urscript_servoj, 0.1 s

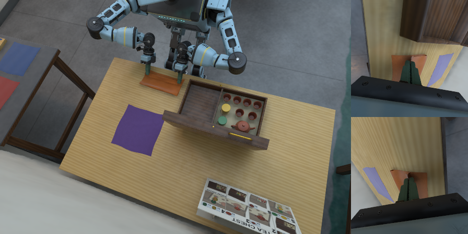R joints 129 29 -109 137 46 -89 26, 451 -98 24, 62 1 -78, -78 6 -62, 2. L joints 113 37 -93 138 40 -97 6, 457 121 27, 62 -1 -78, 78 -4 62, 2. Torso joints 314. Base. Camera 1070 459 1222, -30 -22 -93, -33 94 -11
servoj([2.2537, 0.5147, -1.8973, 2.3858, 0.7957, -1.5457, 0.4504]) # right
rq_move(251) # right
servoj([1.9757, 0.6505, -1.6225, 2.4131, 0.6965, -1.6850, 0.1111]) # left
rq_move(251) # left
set_torso([0.314])
set_base([0.000, 0.000, 0.0000])

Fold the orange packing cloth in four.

servoj([2.2542, 0.5180, -1.8978, 2.3854, 0.7950, -1.5433, 0.4476]) # right
rq_move(214) # right
servoj([1.9759, 0.6531, -1.6221, 2.4121, 0.6965, -1.6826, 0.1084]) # left
rq_move(214) # left
set_base([0.000, 0.000, 0.0001])
